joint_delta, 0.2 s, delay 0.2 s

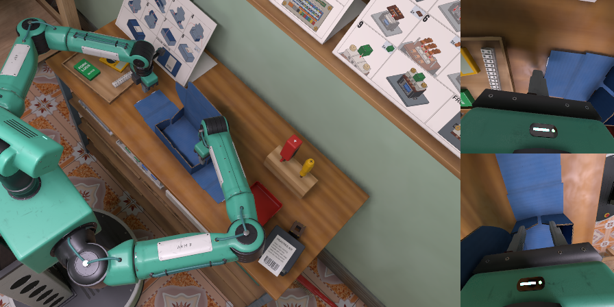R joints 99 33 -101 100 -84 82 -25, 584 -124 77, 0 1 -100, -100 0 0, 51. L joints 77 48 -78 102 82 -94 52, 587 256 35, 1 0 -100, 0 -100 0, 0. Torso joints 539. Base. Camera 79 -548 1446, 37 25 -89, 75 -65 13

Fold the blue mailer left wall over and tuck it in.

R489498491499492493502503 L490498496503492508504500 T499 B500500500
